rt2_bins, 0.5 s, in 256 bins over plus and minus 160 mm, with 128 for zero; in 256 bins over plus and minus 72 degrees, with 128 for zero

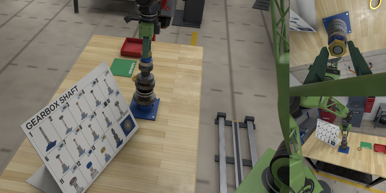R 679 52 1146, 0 0 -100, 51 -86 0, 46. Base. Camera -21 924 1772, 50 -63 -60, -76 -65 4

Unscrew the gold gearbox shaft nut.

0 128 128 128 128 128 130 252 128 128 128
